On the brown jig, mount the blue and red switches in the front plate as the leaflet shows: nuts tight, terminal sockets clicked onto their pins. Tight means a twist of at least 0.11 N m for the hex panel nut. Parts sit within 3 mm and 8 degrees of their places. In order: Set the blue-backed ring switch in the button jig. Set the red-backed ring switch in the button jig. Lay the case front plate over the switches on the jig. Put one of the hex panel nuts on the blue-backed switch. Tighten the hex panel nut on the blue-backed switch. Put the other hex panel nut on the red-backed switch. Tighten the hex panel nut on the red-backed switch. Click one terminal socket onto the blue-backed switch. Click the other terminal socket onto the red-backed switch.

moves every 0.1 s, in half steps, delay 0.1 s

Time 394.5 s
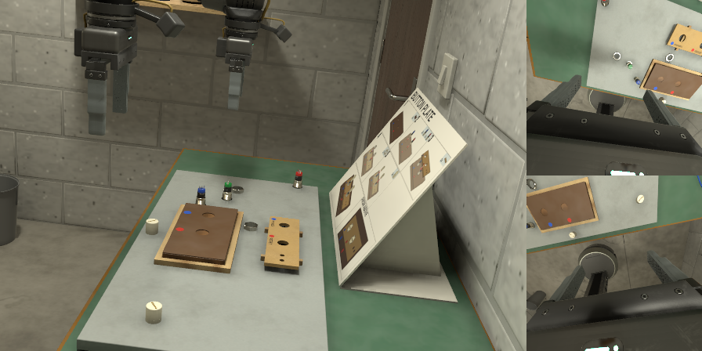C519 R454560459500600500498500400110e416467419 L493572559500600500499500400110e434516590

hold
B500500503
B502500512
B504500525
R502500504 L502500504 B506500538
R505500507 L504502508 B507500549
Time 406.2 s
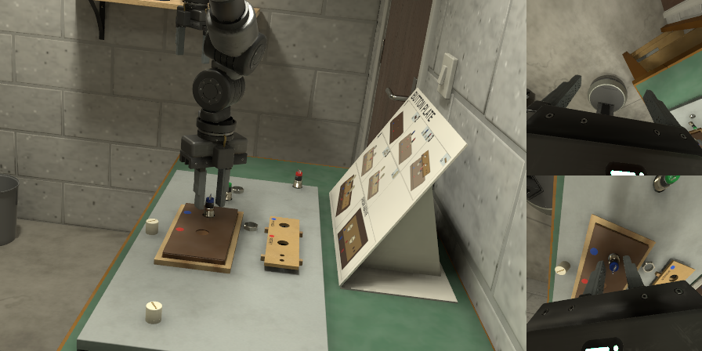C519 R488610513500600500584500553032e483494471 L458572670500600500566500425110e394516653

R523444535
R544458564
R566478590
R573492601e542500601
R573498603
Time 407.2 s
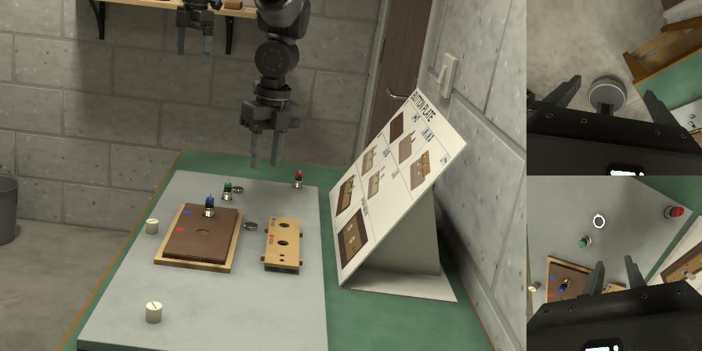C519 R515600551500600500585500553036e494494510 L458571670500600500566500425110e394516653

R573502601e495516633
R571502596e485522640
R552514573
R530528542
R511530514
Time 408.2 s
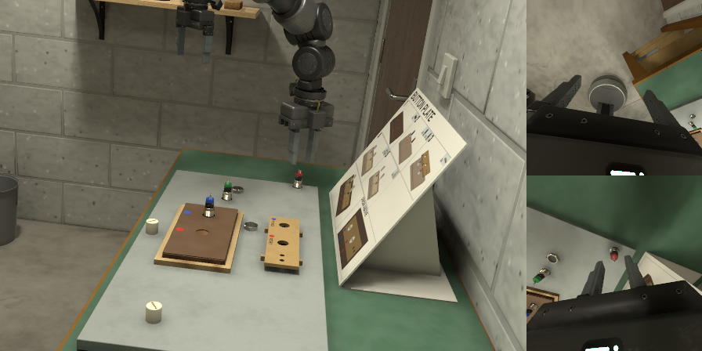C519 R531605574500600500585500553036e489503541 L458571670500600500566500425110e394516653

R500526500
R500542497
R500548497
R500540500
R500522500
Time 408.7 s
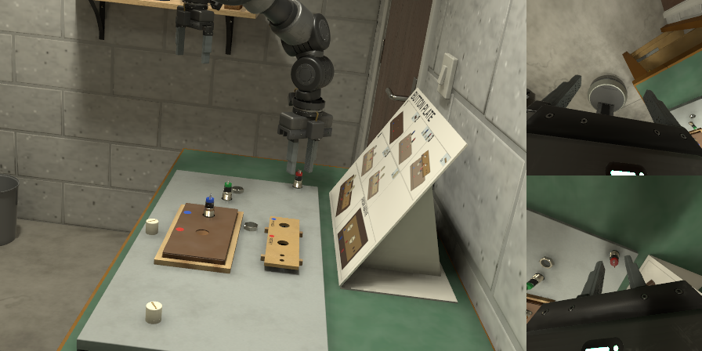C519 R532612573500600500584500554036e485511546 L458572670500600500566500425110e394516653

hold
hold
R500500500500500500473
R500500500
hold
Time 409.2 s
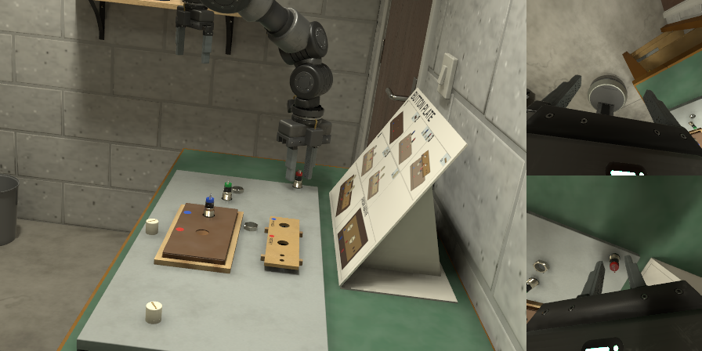C519 R532614573500600500584500553036e484512547 L458571670500600500566500425110e394516653

hold
hold
hold
R500488500
R500462500
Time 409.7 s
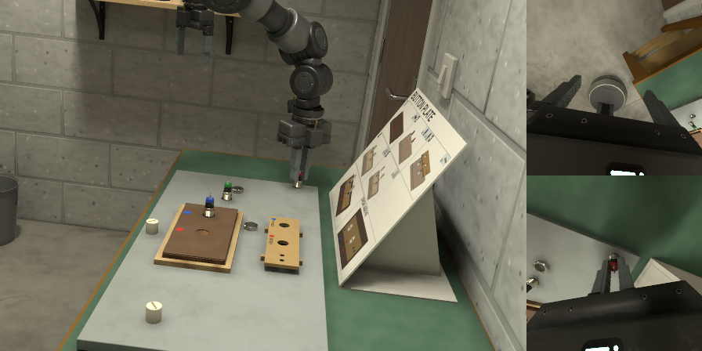C519 R531614573500600500584500554014e485511546 L458572670500600500566500425110e394516653

R498434499
R495416493
R486418479499502502500
R471438450499504502500e529438407
R455464422500506500500e525450381
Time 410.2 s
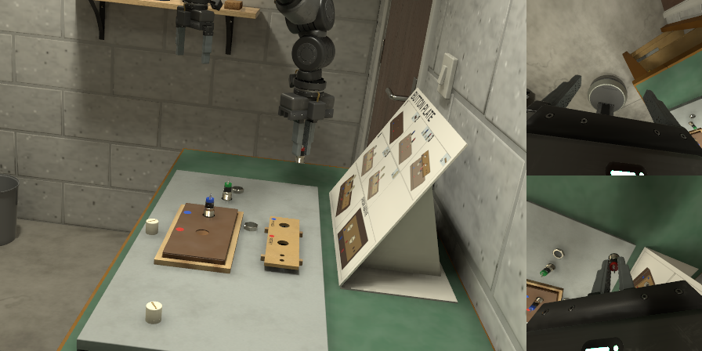C519 R529597570500600500585500552014e493496531 L458572670500600500566500425110e394516653

R446486405502510501500e515470370
R443496399502516501500
R442500396500518503500
R441500398499520502500
R440500400499520502500
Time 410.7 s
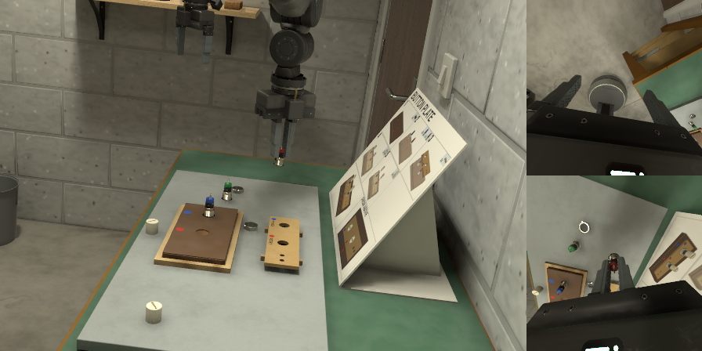C519 R516595546500600500591500541014e493491500 L458572670500600500566500425110e394516653

R440500400500520500500
R441500398500518500500
R441500398500518500500e464488399
R441500398500518503500
R441498401500520503500
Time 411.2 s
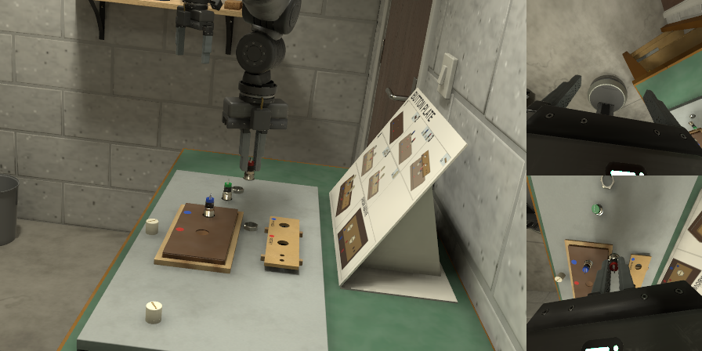C519 R501595521501600500596499526014e485489474 L458572670500600500566500425110e394516653

R441500398499518502500
R445504403500516500500
R448512412500512500500
R457522426
R472536452500502500500
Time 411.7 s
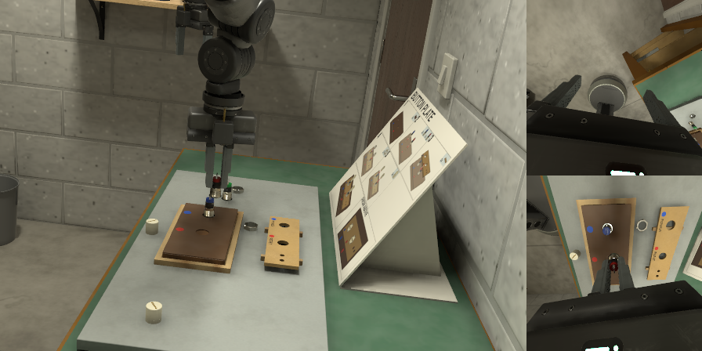C519 R488597498500600500599500514014e472488454 L458571670500600500566500425110e394516653

R485544475
R493548489
R497538497
R500522500
hold
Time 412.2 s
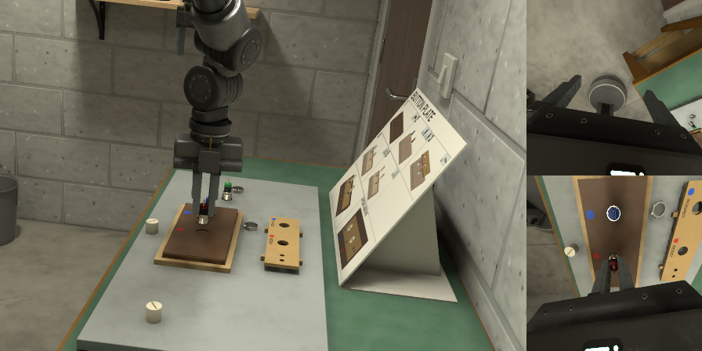C519 R486607495500600500599500514014e473490456 L458572670500600500566500425110e394516653

hold
hold
hold
R500502500500502500500
R500504500
R500506500500502500500
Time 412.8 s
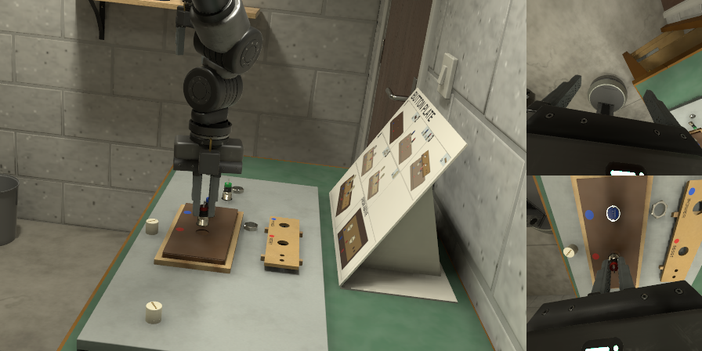C519 R486607495500600500599500514014e473491456 L458572670500600500566500425110e394516653

R500506500
R500508500
R500510500
R500510500
R498508499
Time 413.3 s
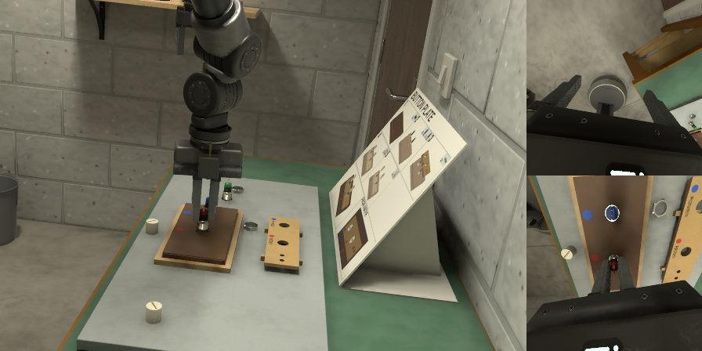C519 R487609495500600500599500513014e474492457 L458572670500600500566500425110e394516653

R497508500
R497508500
R500506500
R500500500
hold
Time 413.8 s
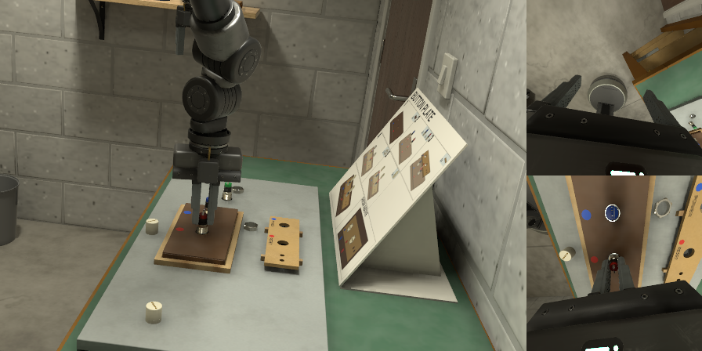C519 R486610495500600500599500513014e474492457 L458571670500600500566500425110e394516653

hold
hold
hold
hold
R500500500500500500518
hold
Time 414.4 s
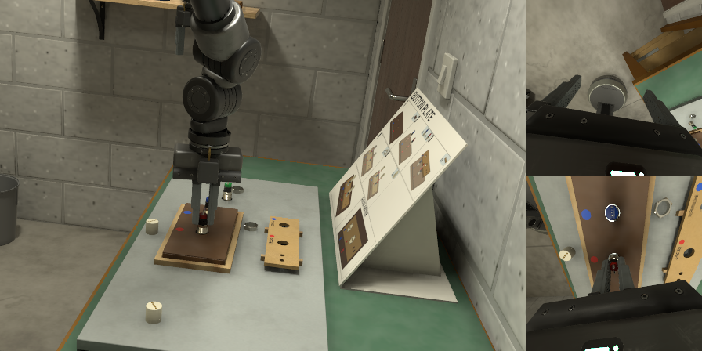C519 R486610495500600500599500513014e474492457 L458572670500600500566500425110e394516653

hold
hold
hold
hold
R502490501
R506462502
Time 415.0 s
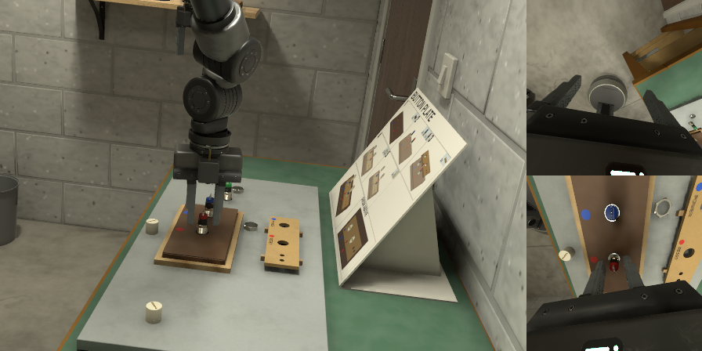C519 R486610494500600500599500513032e474492457 L458572670500600500566500425110e394516653

R521442506500502500540
R553446514500508500540
R588466522500514500540
R614484528500518500530
R620498530499520502500
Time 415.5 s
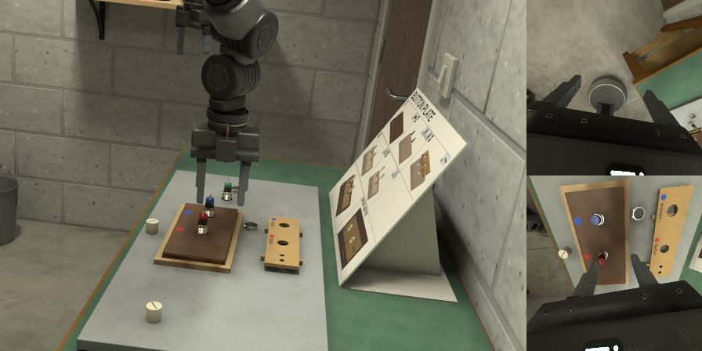C519 R499600497500600500600500507072e476490459 L458571670500600500566500425110e394516653

R617506528499518502500
R599512524498514499500e543514577
R564526516500508497500
R531534507
R507528501
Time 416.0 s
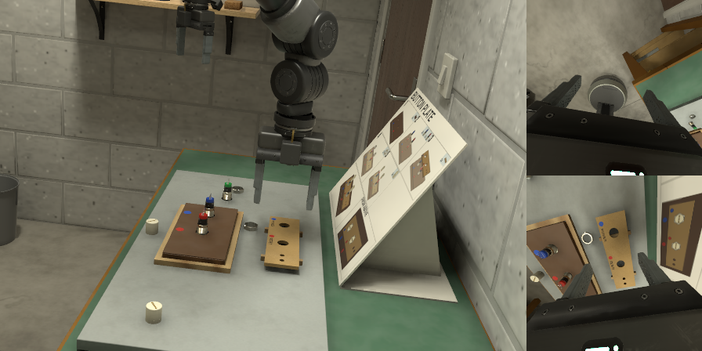C519 R522603503499600500600501495080e485494475 L458572670500600500566500425110e394516653

hold
hold
hold
hold
hold
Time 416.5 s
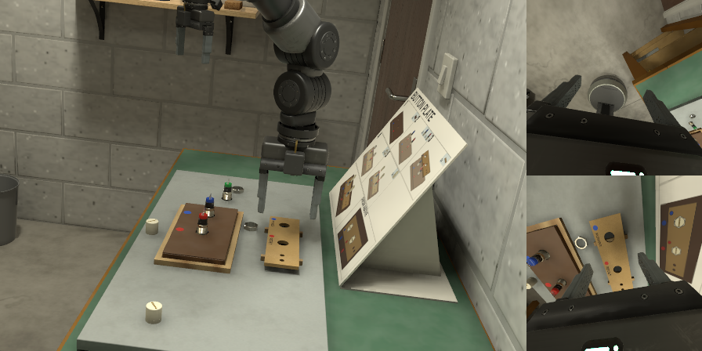C519 R522606503500600500600500495080e485495476 L458572670500600500566500425110e394516653

R498522499
R498544499
R497556497
R500548500
R500530500
hold
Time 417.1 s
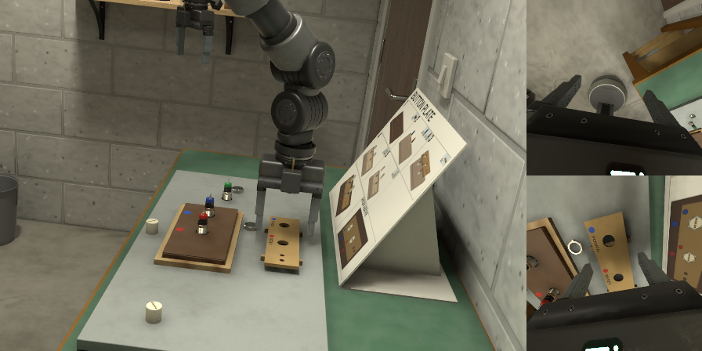C519 R522616503500600500600500495080e486501480 L458572670500600500566500425110e394516653

hold
R497498500500500500469
hold
hold
hold
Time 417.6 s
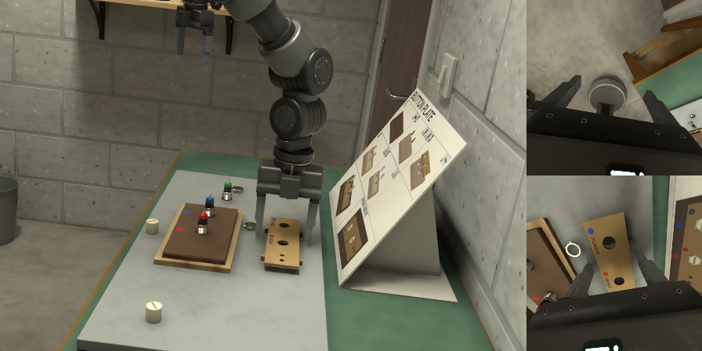C519 R522616503500600500600500495062e486501480 L458571670500600500566500425110e394516653

hold
hold
R500494500500500500494
R500474500
R500450500
R494428501
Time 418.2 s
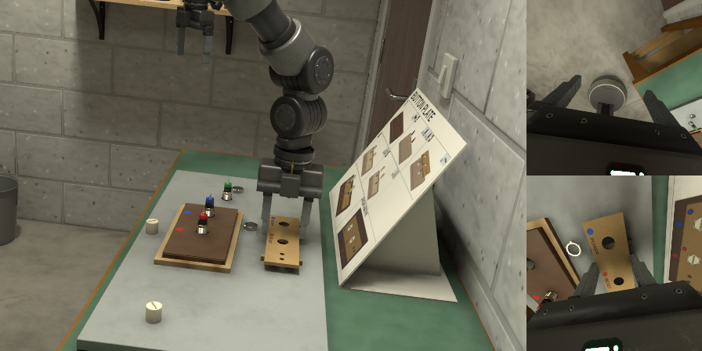C519 R522614503500600500600500495055e485499478 L458572670500600500566500425110e394516653

R483424502
R455440502
R426464502
R403484501
R397496504
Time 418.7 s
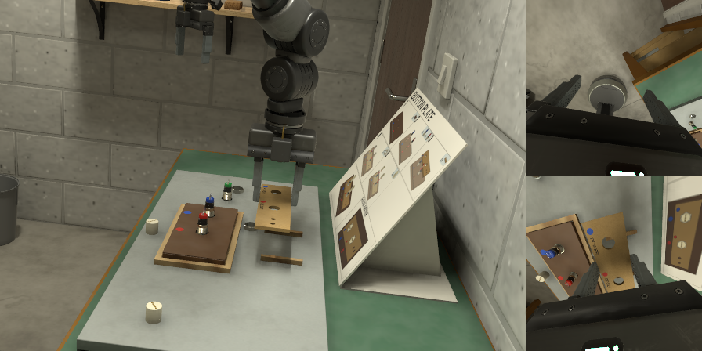C519 R512600503501600500600499495055e480491466 L458572670500600500566500425110e394516653

R395502502
R401504505
R421502503
R443500503
R469500500
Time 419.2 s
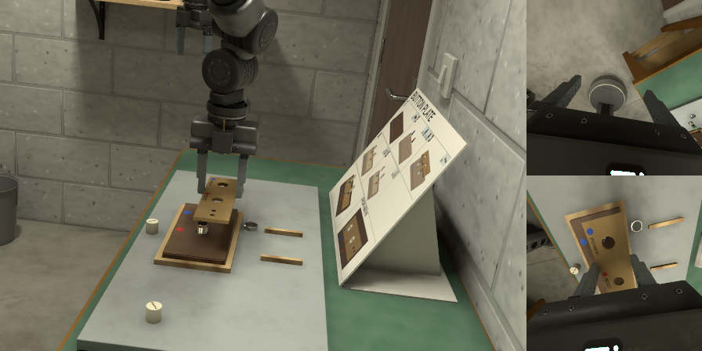C519 R489600504500600500600500495055e476491459 L458571670500600500566500425110e394516653

hold
hold
hold
R500516500
R501532498
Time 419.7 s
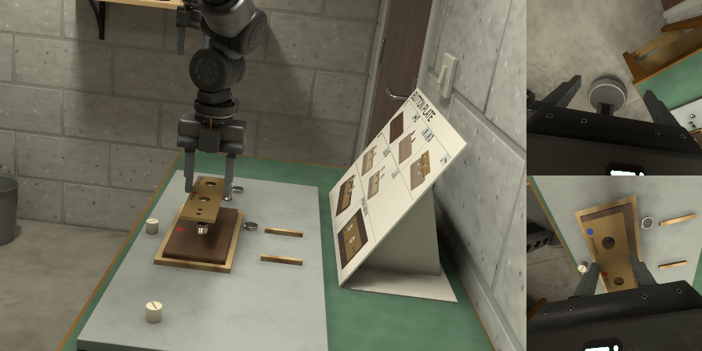C519 R487600504500600500600500495055e476491459 L458572670500600500566500425110e394516653

R501542498e515512523
R501536498e512512520
R502522501
R498508499
hold
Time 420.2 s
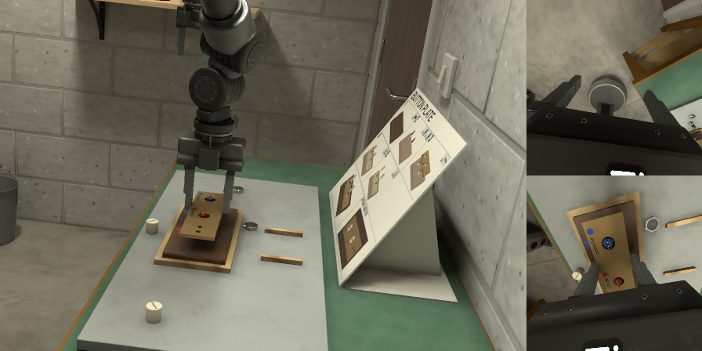C519 R487608504500600500600500495055e478494462 L458572670500600500566500425110e394516653

hold
hold
R499502502499502489500
R499506502498502477500
R497506500498502470500
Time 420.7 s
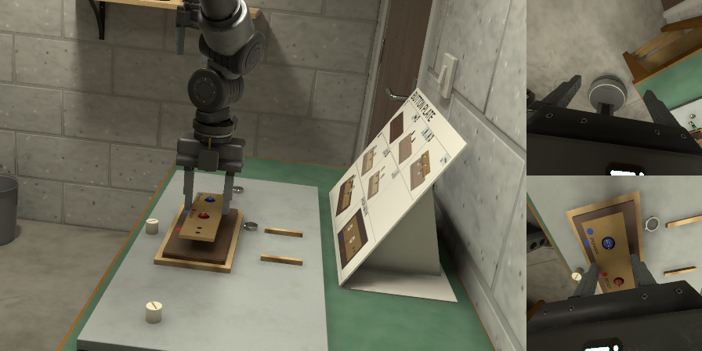C519 R487609504504600500600496494055e477494462 L458572670500600500566500425110e394516653

R497502500498500470500
R497502500499500479500
hold
R502504501
R502506501
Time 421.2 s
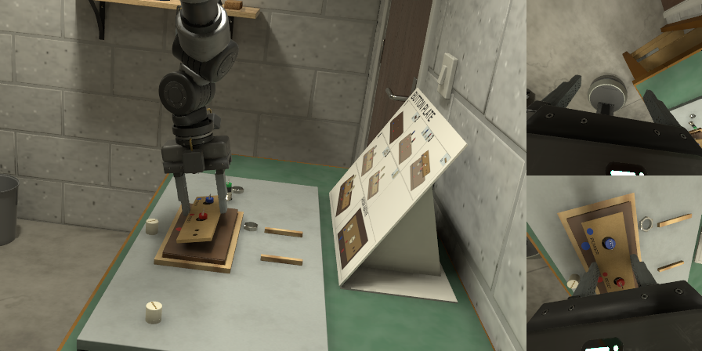C519 R487610504521598499598479494055e477495461 L458571670500600500566500425110e394516653

R500506500500500503500
R498504499501500506500
R500504500501500508500
R500504500501500511500
R500502500500500510500
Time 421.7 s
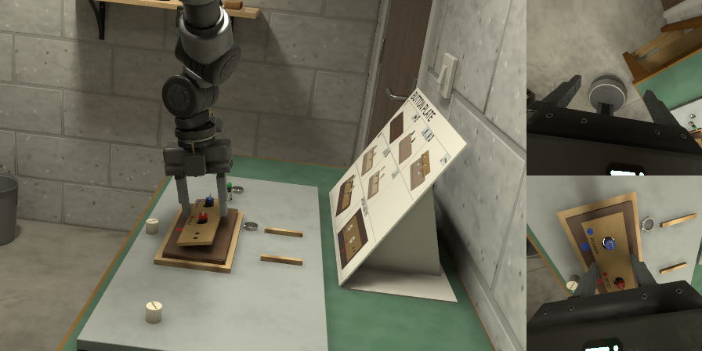C519 R487611504517599499598483494055e477496462 L458571670500600500566500425110e394516653

hold
hold
hold
R499500502
R499502502501500506500
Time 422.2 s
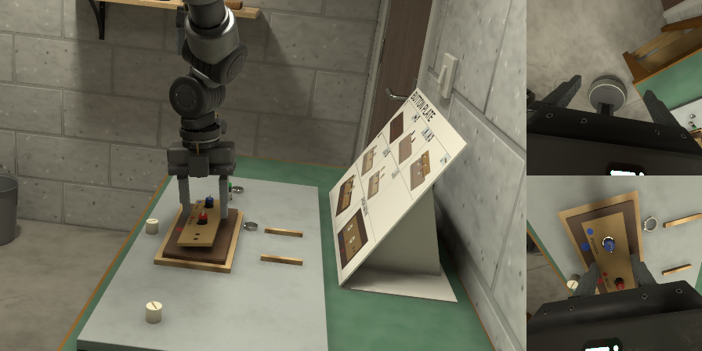C519 R487611504514599499599486494055e477496462 L458572670500600500566500425110e394516653

R500506500501500514500
R500508500502500520500
R500508500502500520500
R499508502500500513500
R500508500
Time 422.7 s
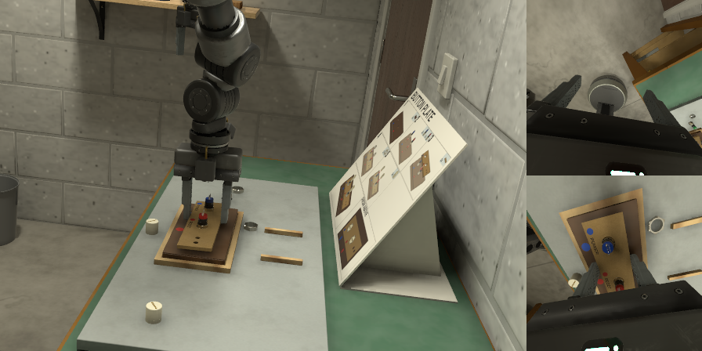C519 R487613504501600500600499494055e479496464 L458572670500600500566500425110e394516653

R497508500
R498508499
hold
R500500500
hold
